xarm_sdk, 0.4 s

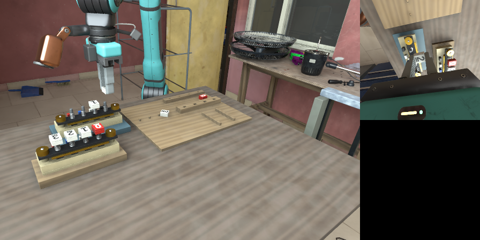R 456 -585 146, 0 0 -100, 98 -21 0, 25. Camera 1017 -971 402, -55 69 -47, 77 64 5
arm.set_servo_cartesian([456.2, -584.9, 145.6, 180.0, -0.3, 77.6])
arm.set_gripper_position(194)

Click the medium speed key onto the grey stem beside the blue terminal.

arm.set_servo_cartesian([410.9, -636.8, 118.9, 180.4, 0.0, 75.6])
arm.set_gripper_position(1)
